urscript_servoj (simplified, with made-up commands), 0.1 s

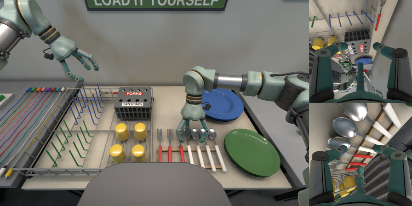R joints 88 33 -99 100 -104 111 29, 388 -149 825, -48 1 -88, -88 -1 48, 72, tips 0 -44 146, 38 22 146, -38 23 146. L joints 90 44 -65 67 -120 121 10, 595 286 1007, 8 -43 -90, 91 40 -11, 69, tips 0 42 147, 37 -21 146, -37 -21 147. Torso joints 280. Base. Head 0 46. Camera 107 1 1317, 69 0 -72, 0 -100 0
right: servoj([1.5277, 0.5789, -1.7350, 1.7403, -1.8106, 1.9358, 0.4984])
right: rq_move(125)
right: set_thumb([0.000, -0.044, 0.146])
right: set_index([0.038, 0.022, 0.146])
right: set_middle([-0.038, 0.023, 0.146])
left: servoj([1.5765, 0.7726, -1.1380, 1.1762, -2.0881, 2.1203, 0.1793])
left: rq_move(131)
left: set_thumb([0.000, 0.042, 0.147])
left: set_index([0.037, -0.021, 0.146])
left: set_middle([-0.037, -0.021, 0.147])
set_torso([0.280])
set_base([0.000, 0.000, 0.0000])
set_head([-0.0007, 0.7985])

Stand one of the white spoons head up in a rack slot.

right: set_thumb([0.000, -0.045, 0.146])
right: set_middle([-0.038, 0.022, 0.146])
left: servoj([1.5731, 0.7735, -1.1304, 1.1782, -2.0907, 2.1131, 0.2014])
left: rq_move(130)
left: set_thumb([0.000, 0.043, 0.147])
left: set_index([0.037, -0.022, 0.147])
left: set_middle([-0.036, -0.021, 0.147])
